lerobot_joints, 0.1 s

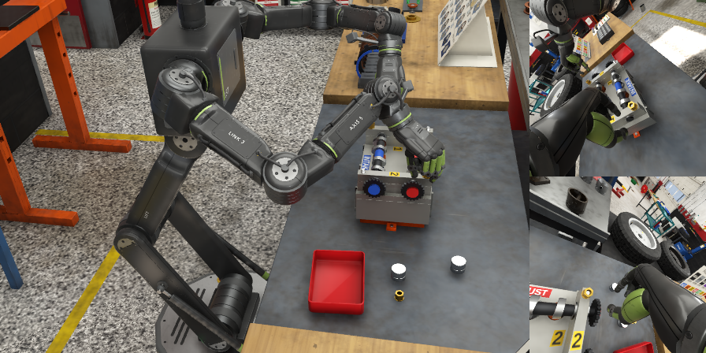R joints 65 27 -57 92 31 -98 66, 591 -159 188, 0 -1 -100, 93 -36 0, 15, tips 15 26 124, 16 68 125, 6 44 74, -10 40 66, -21 39 59. L joints 73 47 -68 96 103 -71 -43, 477 141 192, 1 0 -100, -7 100 0, 15, tips 15 -26 124, 15 -67 126, 7 -44 75, -10 -40 66, -21 -40 59. Torso joints 463. Base. Camera 559 -1371 1026, -23 79 -57, 97 22 -7
{"right_j1.pos": 65.1, "right_j2.pos": 27.0, "right_j3.pos": -56.6, "right_j4.pos": 92.0, "right_j5.pos": 30.8, "right_j6.pos": -98.0, "right_j7.pos": 65.6, "right_grip.pos": 16, "right_thumb_x.pos": 15.2, "right_thumb_y.pos": 25.7, "right_thumb_z.pos": 124.2, "right_index_x.pos": 15.6, "right_index_y.pos": 67.5, "right_index_z.pos": 125.1, "right_middle_x.pos": 6.5, "right_middle_y.pos": 43.7, "right_middle_z.pos": 73.9, "right_ring_x.pos": -9.6, "right_ring_y.pos": 40.0, "right_ring_z.pos": 65.6, "right_little_x.pos": -21.5, "right_little_y.pos": 39.5, "right_little_z.pos": 59.5, "left_j1.pos": 73.0, "left_j2.pos": 47.0, "left_j3.pos": -68.3, "left_j4.pos": 95.7, "left_j5.pos": 103.1, "left_j6.pos": -71.3, "left_j7.pos": -42.6, "left_grip.pos": 15, "left_thumb_x.pos": 14.7, "left_thumb_y.pos": -25.8, "left_thumb_z.pos": 124.2, "left_index_x.pos": 14.8, "left_index_y.pos": -67.3, "left_index_z.pos": 125.6, "left_middle_x.pos": 6.5, "left_middle_y.pos": -43.8, "left_middle_z.pos": 74.7, "left_ring_x.pos": -10.3, "left_ring_y.pos": -40.3, "left_ring_z.pos": 66.2, "left_little_x.pos": -21.3, "left_little_y.pos": -39.6, "left_little_z.pos": 59.1, "t1.pos": 463.1, "forward.pos": 0.0, "left.pos": 0.0, "turn_left.pos": 0.0}

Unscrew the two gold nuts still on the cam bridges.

{"right_j1.pos": 68.7, "right_j2.pos": 18.0, "right_j3.pos": -57.9, "right_j4.pos": 85.2, "right_j5.pos": 27.4, "right_j6.pos": -104.9, "right_j7.pos": 72.5, "right_grip.pos": 15, "right_thumb_x.pos": 15.4, "right_thumb_y.pos": 25.6, "right_thumb_z.pos": 124.2, "right_index_x.pos": 15.5, "right_index_y.pos": 67.7, "right_index_z.pos": 125.1, "right_middle_x.pos": 6.4, "right_middle_y.pos": 43.6, "right_middle_z.pos": 73.5, "right_ring_x.pos": -9.6, "right_ring_y.pos": 40.0, "right_ring_z.pos": 65.1, "right_little_x.pos": -21.3, "right_little_y.pos": 39.3, "right_little_z.pos": 59.0, "left_j1.pos": 75.4, "left_j2.pos": 46.3, "left_j3.pos": -70.0, "left_j4.pos": 100.3, "left_j5.pos": 104.1, "left_j6.pos": -70.9, "left_j7.pos": -38.9, "left_grip.pos": 16, "left_thumb_x.pos": 14.8, "left_thumb_y.pos": -26.2, "left_thumb_z.pos": 125.0, "left_index_x.pos": 14.5, "left_index_y.pos": -67.4, "left_index_z.pos": 125.6, "left_middle_x.pos": 6.5, "left_middle_y.pos": -43.9, "left_middle_z.pos": 74.7, "left_ring_x.pos": -10.3, "left_ring_y.pos": -40.3, "left_ring_z.pos": 65.9, "left_little_x.pos": -21.6, "left_little_y.pos": -39.5, "left_little_z.pos": 58.4, "t1.pos": 461.7, "forward.pos": -0.1, "left.pos": 0.0, "turn_left.pos": 0.0}
